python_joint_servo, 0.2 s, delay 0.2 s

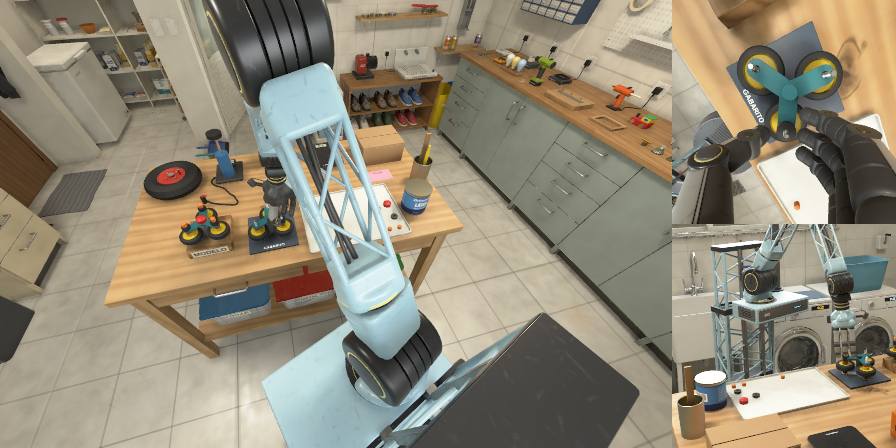R joints -7 29 -15 116 21 34 25, 653 -34 1002, 7 7 -100, 66 -75 0, 36, tips 0 -31 176, 30 28 178, 0 28 178, -30 29 178. Torso joints 563. Camera 4 160 1711, 54 -37 -76, -56 -83 0
arm.servo_j([-0.126, 0.498, -0.267, 2.030, 0.368, 0.595, 0.438])
arm.gripper.move(0.036)
arm.move_thumb(0.000, -0.031, 0.176)
arm.move_index(0.030, 0.028, 0.178)
arm.move_middle(0.000, 0.028, 0.178)
arm.move_ring(-0.030, 0.029, 0.178)
torso.move(0.563)

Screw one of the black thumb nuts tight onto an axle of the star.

arm.servo_j([0.111, 0.498, -0.057, 2.057, 0.467, 0.550, -0.011])
arm.move_thumb(0.000, -0.030, 0.176)
arm.move_middle(0.000, 0.029, 0.178)
arm.move_ring(-0.030, 0.028, 0.178)
